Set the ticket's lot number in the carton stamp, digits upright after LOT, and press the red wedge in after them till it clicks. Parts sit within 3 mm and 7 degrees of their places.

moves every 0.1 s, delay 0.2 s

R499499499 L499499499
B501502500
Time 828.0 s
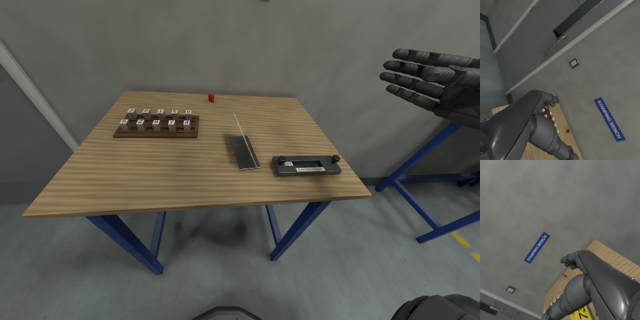C544 R561511314406498535535505594096t515488623i521606624m504606625r487607622l472604602e631579252 L437499282546505589587475456096t515512623i521394624m504394625r487393622l472396602e374531213

B503508500
B507517500
B511525500
B514532500
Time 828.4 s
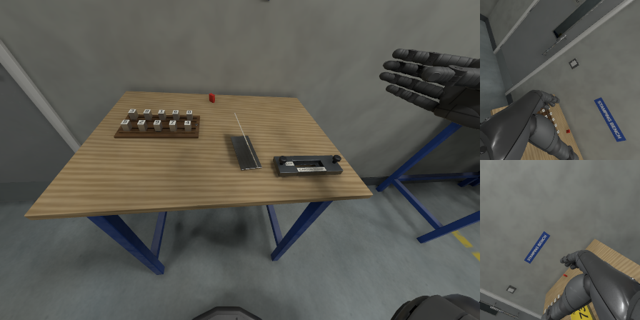C544 R561511314406498535534506594096t515488623i521606624m504606625r487607622l472604602e631579252 L437499282546505589587476456096t515512623i521394624m504394625r487393622l472396602e373531213

B517540500
R499499501 L499500501 B519546500
B522552500
B523556500
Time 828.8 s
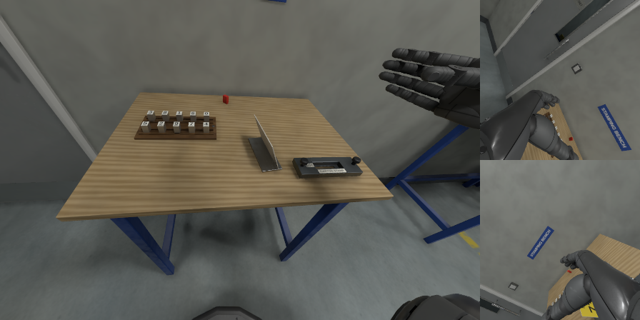C544 R561511314406498535535505594096t515488623i521606624m504606625r487607622l472604602e634578252 L437499282546505589587475456096t515512623i521394624m504394625r487393622l472396602e375531212

B525559500
B526562500
B527564500
B527563500
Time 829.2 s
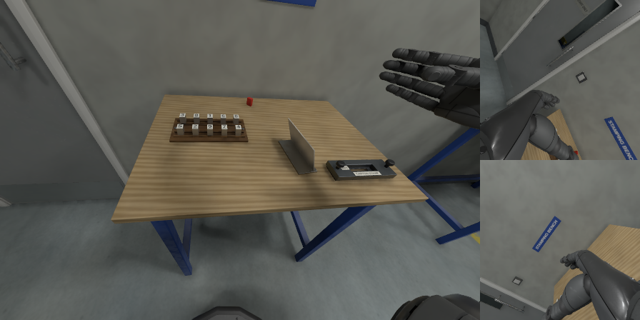C544 R561511314406498535534505594096t515488623i521606624m504606625r487607622l472604602e635578252 L437499282546505589587475456096t515512623i521394624m504394625r487393622l472396602e377531213

B527563500
B526562500
B524559500
B523555500
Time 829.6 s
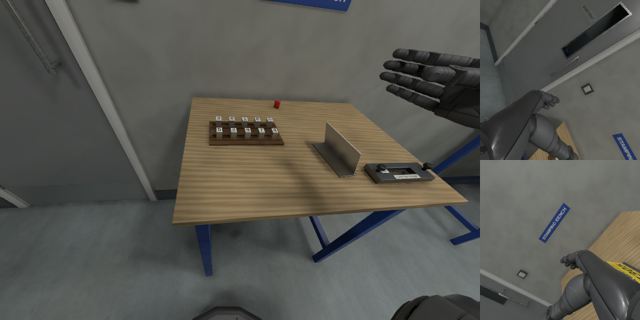C544 R561511314406498535535506594096t515488623i521606624m504606625r487607622l472604602e635578252 L437499282546505589587475456096t515512623i521394624m504394625r487393622l472396602e377531213

B521550500
B519544501
B516538501
B513532500
